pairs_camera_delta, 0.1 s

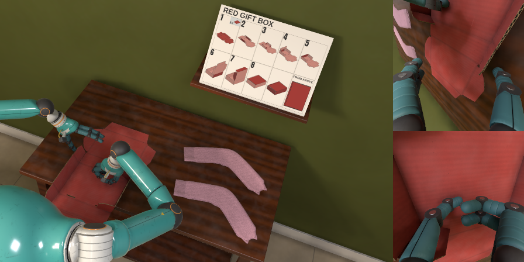R -362 198 1694, -38 55 75, -87 -49 -8, 0, tips 0 0 145, 12 11 108, -12 12 108. L -451 50 1729, 52 59 62, -85 31 42, 126, tips 0 75 145, 12 -74 147, -12 -74 146. Base. Camera 1455, 13 -66 -74

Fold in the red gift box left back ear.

R: position x=+0 y=+6 z=+6 rotation rx=-0.5 ry=+0.3 rz=-0.2 grip=+7 thumb thumb_x=+0 thumb_y=-12 thumb_z=+5 index index_x=+0 index_y=+1 index_z=+0 middle middle_x=+0 middle_y=+1 middle_z=+0 | L: position x=+15 y=+3 z=-2 rotation rx=+0.0 ry=-0.3 rz=-0.3 thumb thumb_x=+0 thumb_y=+0 thumb_z=+0 index index_x=+0 index_y=-1 index_z=+0 middle middle_x=+0 middle_y=+0 middle_z=+1 | base forward=+0 left=+0 turn_left=+0.0
